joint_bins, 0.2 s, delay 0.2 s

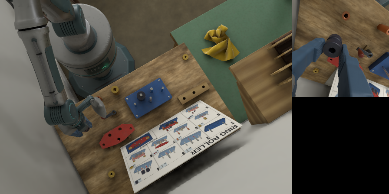R joints 21 8 116 5 50 -36, 466 -154 91, 13 2 -99, -20 98 -1, 36. Torso joints 39. Camera 633 26 1033, -15 9 -98, 52 85 0

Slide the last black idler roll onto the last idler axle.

113 117 137 132 133 96 66 128
